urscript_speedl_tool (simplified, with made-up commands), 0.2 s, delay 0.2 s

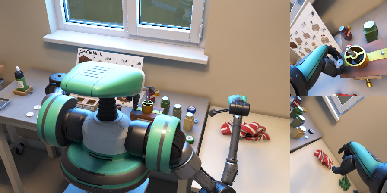R 398 813 1060, 32 89 32, 0 -34 94, 36, tips 15 12 124, 15 82 126, 7 44 74, -10 40 66, -21 39 60. L -53 965 1323, -2 100 2, -2 2 -100, 33, tips 15 -22 124, 24 -70 125, 6 -71 125, -10 -40 66, -21 -39 59. Base. Camera 1064, 0 57 83, 100 0 0

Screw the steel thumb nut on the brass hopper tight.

right: speedl(in_tool([0.000, 0.000, 0.000, 0.00, 0.00, 0.00]), a=5)
right: rq_move(160)
right: set_thumb([0.000, 0.000, 0.000])
right: set_index([0.000, 0.000, 0.000])
right: set_middle([0.000, 0.000, 0.000])
right: set_ring([0.000, 0.000, 0.000])
right: set_little([0.000, 0.000, 0.000])
left: speedl(in_tool([0.000, 0.000, 0.000, 0.00, 0.00, 0.00]), a=5)
left: rq_move(246)
left: set_thumb([0.000, -0.006, 0.000])
left: set_index([0.000, 0.015, 0.000])
left: set_middle([0.000, 0.015, 0.000])
left: set_ring([0.000, 0.000, 0.000])
left: set_little([0.000, 0.000, 0.000])
set_base([0.000, 0.000, 0.00])
